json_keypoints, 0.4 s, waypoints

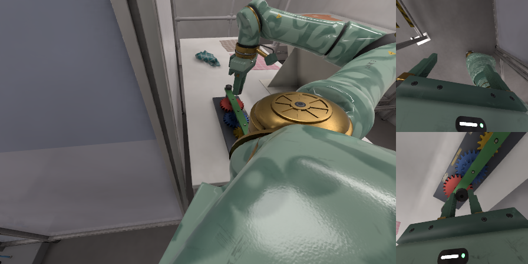R 236 -566 981, -1 -1 -100, 14 99 -1, 28. L 409 389 999, 1 0 -100, 0 -100 0, 110. Base. Head -62 48. Camera 142 -70 1279, 31 -59 -74, -88 -47 0
{"right": {"points": [237.3, -564.6, 1101.1, 232.9, -589.4, 981.4, 239.5, -541.8, 980.9]}, "left": {"points": [408.5, 389.4, 1118.7, 409.3, 324.0, 998.9, 409.1, 454.0, 998.5]}, "base": [0.0, 0.0, 0.000], "head": [-1.083, 0.838]}

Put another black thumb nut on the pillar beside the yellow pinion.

{"right": {"points": [238.3, -565.1, 1102.2, 247.8, -579.1, 982.1, 226.0, -552.1, 982.3]}, "left": {"points": [410.1, 389.3, 1118.4, 410.4, 324.4, 998.3, 410.1, 454.4, 998.4]}, "base": [0.0, -0.1, 0.000], "head": [-1.080, 0.837]}
